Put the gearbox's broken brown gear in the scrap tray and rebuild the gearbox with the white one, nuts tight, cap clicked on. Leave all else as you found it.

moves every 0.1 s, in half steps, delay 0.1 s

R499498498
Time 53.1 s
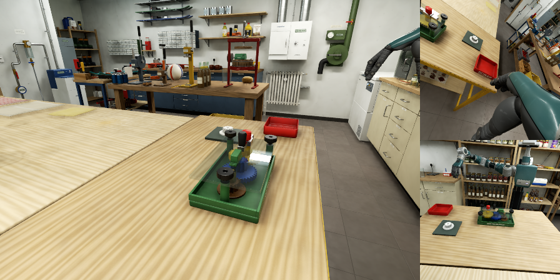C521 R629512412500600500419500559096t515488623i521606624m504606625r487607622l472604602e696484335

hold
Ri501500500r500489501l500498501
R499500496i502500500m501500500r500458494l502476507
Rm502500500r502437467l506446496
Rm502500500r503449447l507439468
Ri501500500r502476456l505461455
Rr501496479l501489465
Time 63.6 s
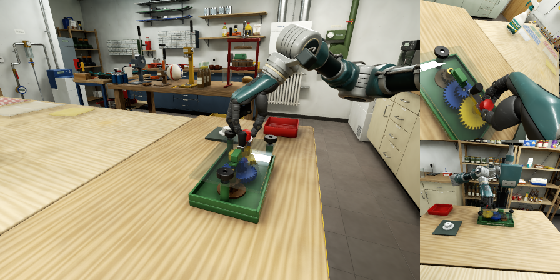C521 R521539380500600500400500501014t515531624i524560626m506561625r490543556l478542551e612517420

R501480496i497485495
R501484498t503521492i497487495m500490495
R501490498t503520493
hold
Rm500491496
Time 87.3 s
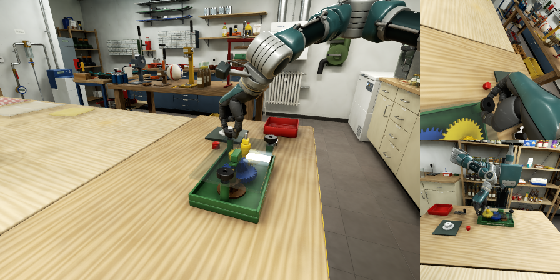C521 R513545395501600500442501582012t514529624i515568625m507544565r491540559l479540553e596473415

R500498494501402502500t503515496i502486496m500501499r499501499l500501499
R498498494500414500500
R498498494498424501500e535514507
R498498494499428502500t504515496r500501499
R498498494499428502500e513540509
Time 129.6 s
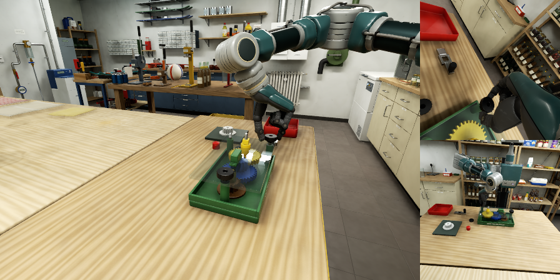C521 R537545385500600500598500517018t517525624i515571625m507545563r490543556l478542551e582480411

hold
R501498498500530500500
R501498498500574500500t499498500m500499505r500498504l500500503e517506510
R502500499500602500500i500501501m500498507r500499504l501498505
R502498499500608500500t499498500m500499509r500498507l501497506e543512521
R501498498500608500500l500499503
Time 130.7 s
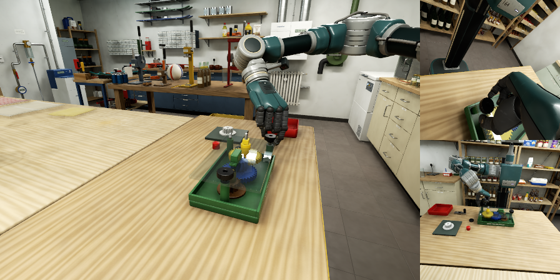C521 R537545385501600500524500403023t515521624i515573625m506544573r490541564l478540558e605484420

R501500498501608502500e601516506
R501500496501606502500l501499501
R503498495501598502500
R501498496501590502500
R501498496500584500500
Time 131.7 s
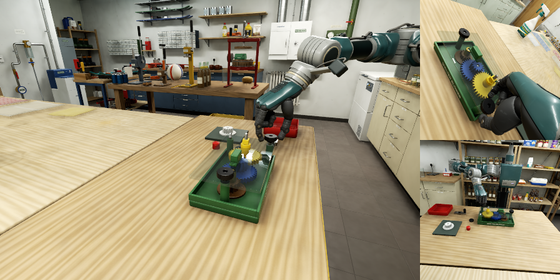C521 R538545384501600500400500494023t515521624i515573625m506543574r490541566l479539560e637492420

R499498496502588499500
R501500496502596499500
R499500498500604500500
R499500498500610500500
R501500498501610498500e376466480
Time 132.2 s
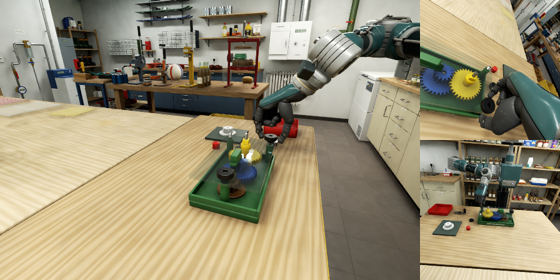C521 R537545385499600499430500572023t515521624i515573625m506543574r490541566l479539560e617485421

R501500498501610498500e386468471
R501500498501612498500t500503500i500495500e400450461
R503500497499612496500t500504500e417438452
R503496497501594498500i500495500e444450461
R503496497501552498500t500503501i500495500
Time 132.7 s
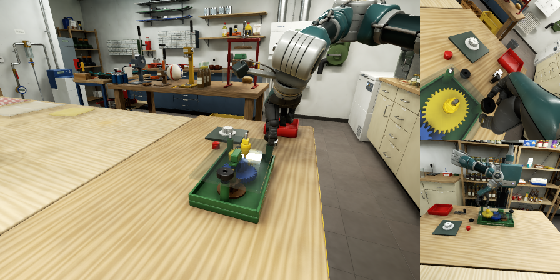C521 R537545385499600500526501597019t515523624i515570626m506543574r490541566l479539560e589473412

Rt500503501i500499500
Rt500504500
Rt500506500
R499500496500500500500t500504499i500495499
R499500498500498500500t500509498i501489498m500500498r500500498l500500498
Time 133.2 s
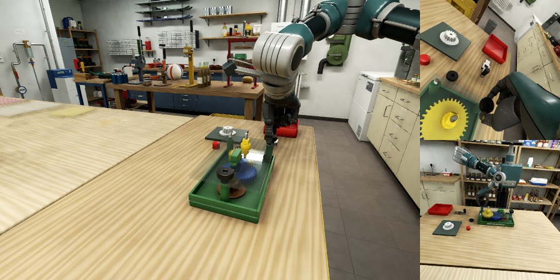C521 R538545385500600500547500588014t516527625i515569626m506544574r490541566l479539560e585471410

R501500498500464500500t501514496i502483496m500500497r500500497l500500497
R501498498500418500500t501515495i502483495m500500497l501500497e546496518
R501498498500396500500t501516495i502482495m500500497r500500497l501501497
R501498498500392500500m500500497r500500497e590512534
R499498496498390501500i503483495m500500497l500500498
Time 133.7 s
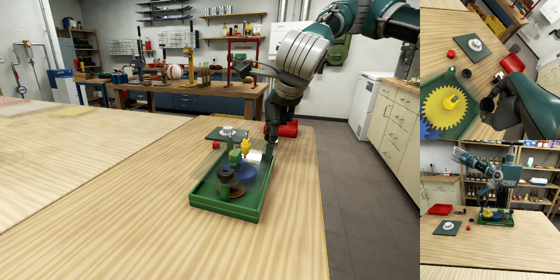C521 R538545385500600500499500600012t516529624i515567625m506544571r490540563l479539556e594471413

R499498496501390502500m500500497r500500497l500500498e626560538
R501498496501392502500
R501498496501396502500m500500497r500501497l500501498
R499498496501404502500
R499498496500410500500m500500497r500501498l500501498
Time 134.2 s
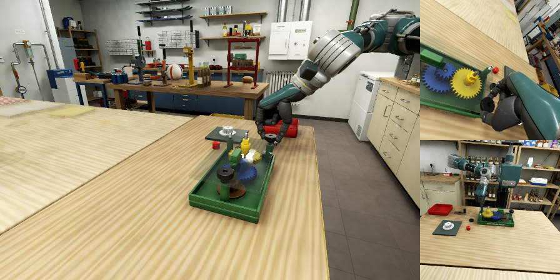C521 R538545385500600500415501553012t515529624i515567625m506544566r490540559l479540553e625484421

R499498496500414500500
R499498496501418502500
R499496496501420502500m500501499r500501499l500501499
R501496496500420500500
R501498496500420500500
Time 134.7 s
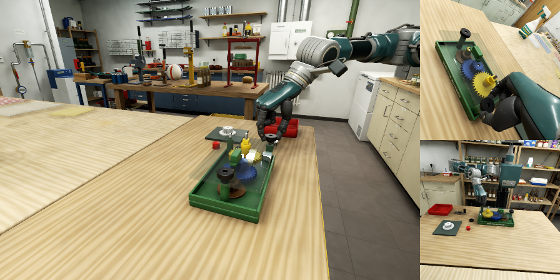C521 R537545385501600500403501476012t515528624i515566625m506544563r490541557l478541551e637492420

R500498494501418502500r499501499e471502506
R500498494500410500500
R501498496500400500500
R501498496500392500500
R501496496500388500500
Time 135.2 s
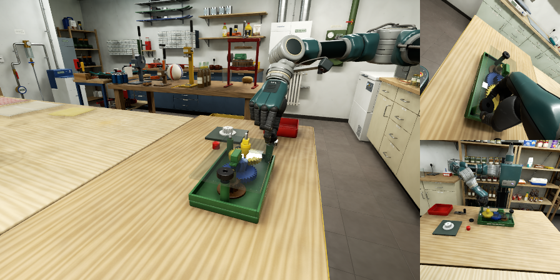C521 R537545385500600500451500413013t516527624i515566625m506545563r490543556l478542551e625491422

R501498496499388498500
R501498496499388498500e399490486
R503498495502388499500e405484480
R501498498502388499500e413484476
R501498498504388499500e422482474
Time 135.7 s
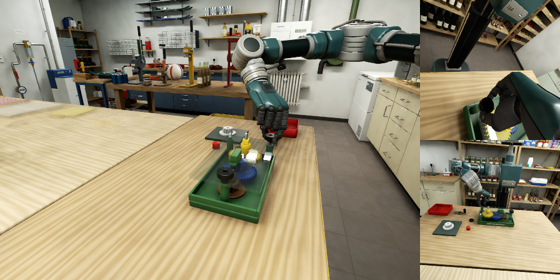C521 R537545385499600499550500413013t517527624i515566625m506545563r490543556l478542551e600488419

R501500498504390499500e430478471
R501500498504390499500e445468472
R501498498502388499500e457454470
R502494499502412499500
R502490499504458499500
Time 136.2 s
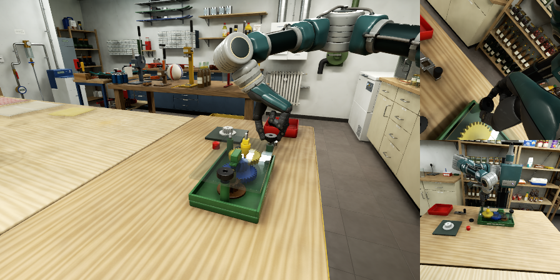C521 R537545384500600499600500498012t517528624i515567625m506545563r490543556l478542551e584480412

R500492500
hold
hold
R501498498
hold
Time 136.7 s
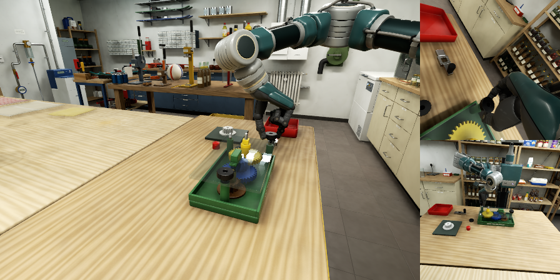C521 R537543385500600500599500517012t516529624i515567625m506545563r490543556l478542551e582478411

hold
R502484499500506500500e504490499
R502468501500520500500e511484501
R504466514500552500500e523492508
R506474529500582500500e538500517
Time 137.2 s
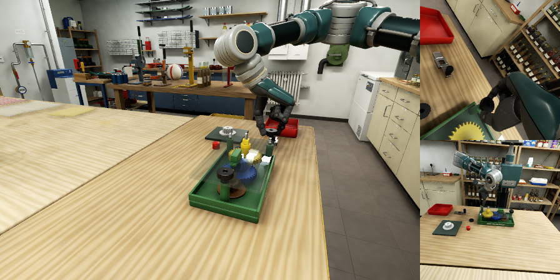C521 R537540385500600500600500510012t516529624i515567625m506545563r490543556l478542551e583476411

R507494542500598500500e548514524
R506512544500602500500e555522526
R507530540500604500500e561528527
R507540533500604500500e571530526
R507546525500604500500e575530523
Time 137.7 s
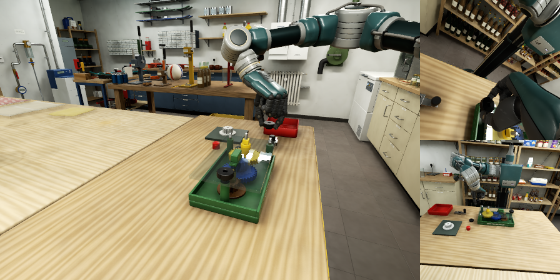C521 R538541396500600500571500429012t516529624i515567625m506545563r490543556l478542551e597480417

R503546520500604500500
R504546514502604501500
R502544508502604501500
R503538503501604502500
R502534501501600502500
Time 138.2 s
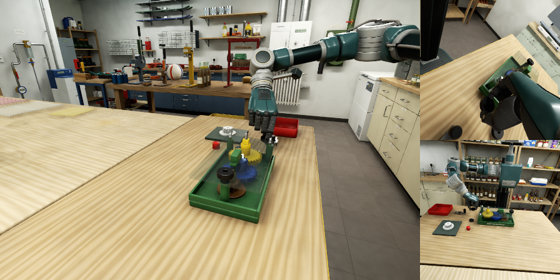C521 R539553402501600500479500402012t516529624i515567625m506545563r490543556l478542551e619489422

R502530499501588502500
R499524496501572502500
R498522494501542502500
R501520496501516502500t500512497i502487497
R501512498t500504499i501496499
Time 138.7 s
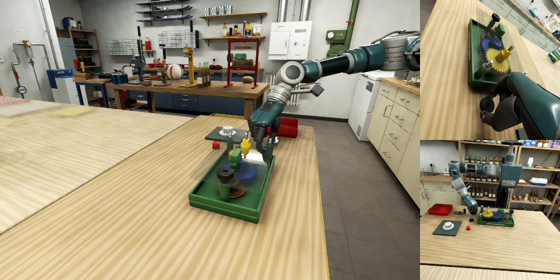C521 R539562402500600499420500440012t516529624i515567625m506545563r490543556l478542551e636495421

Rt500499500i500501500
Rt500499500i500501500
Rt500498500i500501500
Rt500498500i500502500
Rt500494500i500505500m500500502r500499501l500499501
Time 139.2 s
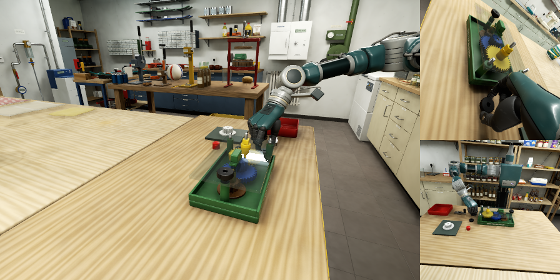C521 R539563402500600500419499442015t516526624i515569626m506545563r490543556l478542551e636495420

Rt500492500i500507500m500499506r500497503
Ri500505500r500498506l501498505
Rm500500506r500499504l501499504
R501494498m500500506r500500503l501498504
R501474496502504499500r500500502l500499505
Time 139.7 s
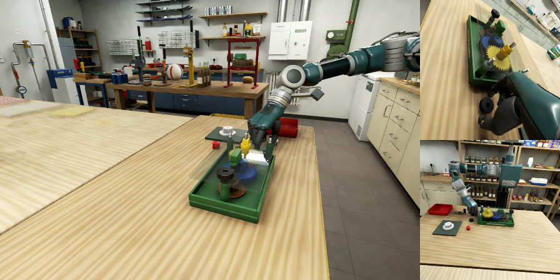C521 R539563402500600500419500441026t515518624i515576626m506544569r490540561l478540555e636495420

R500450494500514500500
R496428486500536500500m500500501r500500502
R490416478500560500500r500500502
R485420467500570500500r500500502
R478436458499570498500r500500502
